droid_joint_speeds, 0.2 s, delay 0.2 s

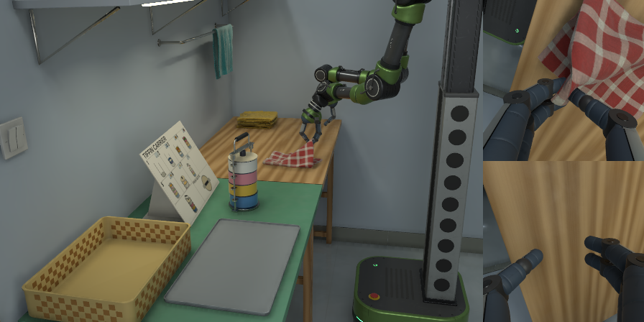R joints 21 0 94 -6 -110 -22, 454 -354 114, 37 0 -93, 93 0 37, 49, tips 0 -33 145, 12 33 146, -12 33 147. L joints -47 13 71 -39 -71 -104, 461 -91 89, -1 0 -100, 94 34 0, 0, tips 0 12 145, 12 -2 146, -12 -1 147. Torso joints 801. Base. Camera 176 2124 787, 25 -91 -33, -97 -26 -4

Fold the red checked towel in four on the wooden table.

[-0.06, -0.04, 0.04, 0.01, 0.02, 0.07, 0.61, 0.000, 0.000, 0.000, 0.000, 0.000, 0.000, 0.000, 0.000, 0.000, 0.11, -0.09, 0.34, -0.15, -0.68, 0.69, 1.00, 0.000, 0.000, 0.000, 0.000, 0.000, 0.000, 0.000, 0.000, 0.000, 0.000, 0.000, 0.000, 0.00]
